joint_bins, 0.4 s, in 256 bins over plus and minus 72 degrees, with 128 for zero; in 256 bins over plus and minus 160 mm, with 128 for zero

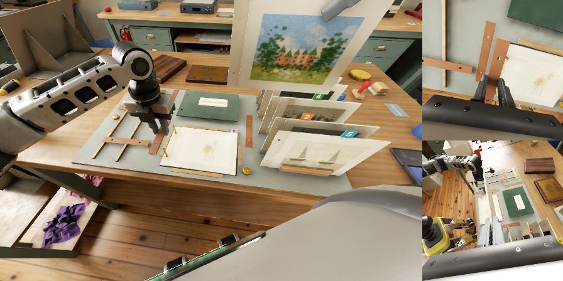R joints 65 90 -23 110 -48 90 -27, 340 -313 374, 33 62 -71, 88 -47 0, 3. L joints 75 13 -75 85 75 -99 -139, 458 13 86, 0 0 -100, -46 -89 0, 23. Torso joints 428. Base. Head -20 52. Camera 111 -26 434, 58 -21 -79, -34 -94 0

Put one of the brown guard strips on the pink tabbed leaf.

128 128 128 128 128 128 128 1 127 128 127 128 127 129 127 0 128 128 128 128 128 128
